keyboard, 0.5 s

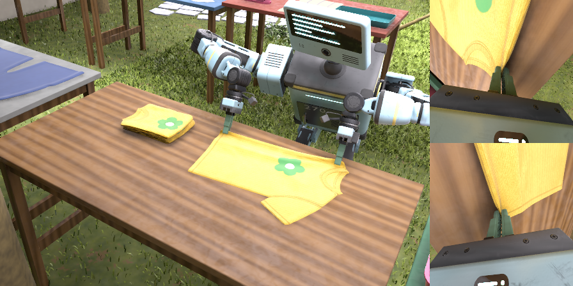R 67 853 1412, -21 87 -45, -38 -49 -78, 4. L 451 853 1222, -22 86 -45, 37 50 78, 5. Base. Camera 881, 1 54 84, 100 -3 0

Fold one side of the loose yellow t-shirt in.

R> d1 r1 w2 z10 L> d1 w3 z9
